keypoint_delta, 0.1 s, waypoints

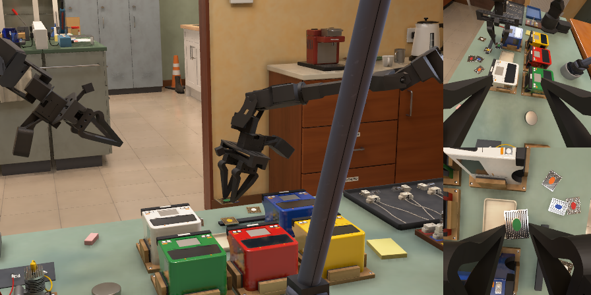R 13 402 1180, -27 96 -11, -43 -1 90, 31. L -201 244 1024, 73 66 19, 36 -13 -92, 66. Camera 494, 0 25 97, 100 2 0

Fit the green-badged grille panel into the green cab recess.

R487484440498499502501499493 L500500500500500500499501500
